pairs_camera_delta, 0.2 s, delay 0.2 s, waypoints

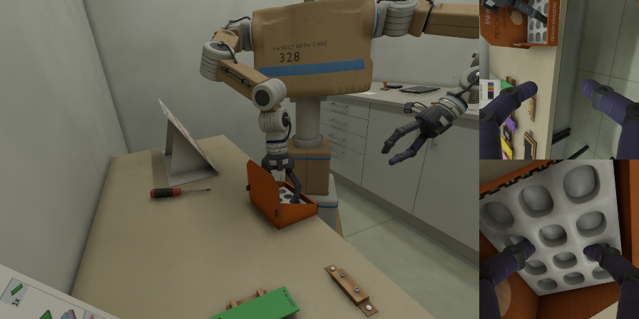R 120 123 709, 11 97 20, 99 -11 -1, 46, tips 0 -31 145, 0 31 146. L 384 -12 622, -69 68 24, 65 45 61, 44, tips 0 31 146, 0 -30 146. Base. Camera 1287, -10 -91 -40

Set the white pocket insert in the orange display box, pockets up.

R: position x=-6 y=+1 z=-2 rotation rx=-0.1 ry=+0.1 rz=-0.1 grip=+5 thumb thumb_x=+0 thumb_y=-3 thumb_z=+0 index index_x=+0 index_y=+4 index_z=+0 | L: position x=+0 y=+0 z=+0 rotation rx=+0.1 ry=+0.0 rz=+0.0 grip=+1 index index_x=+0 index_y=+0 index_z=+0 | base forward=+0 left=+0 turn_left=+0.1
